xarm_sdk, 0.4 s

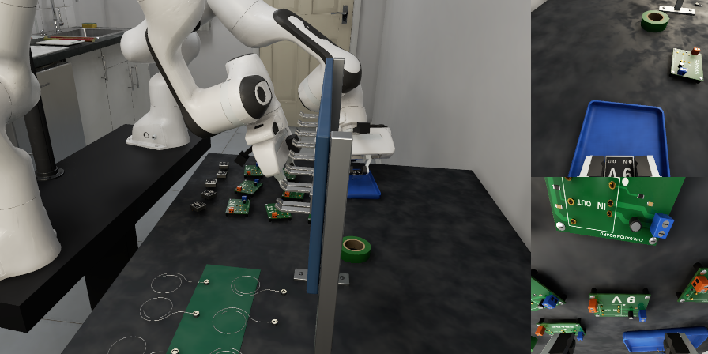R 561 -59 856, 39 0 -92, 0 100 0, 75. L 722 26 846, 23 -70 -67, -95 -31 0, 25. Camera 720 -968 1274, -20 88 -42, 97 23 1
right.set_servo_cartesian([561.3, -58.6, 856.3, -179.9, 22.9, -179.9])
right.set_gripper_position(800)
left.set_servo_cartesian([722.2, 26.3, 846.3, -179.8, -47.7, -72.1])
left.set_gripper_position(262)

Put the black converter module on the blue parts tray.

right.set_servo_cartesian([543.5, -59.1, 923.8, -179.8, 22.9, -179.9])
left.set_servo_cartesian([721.8, 26.7, 829.9, -179.8, -47.9, -72.1])
left.set_gripper_position(0)
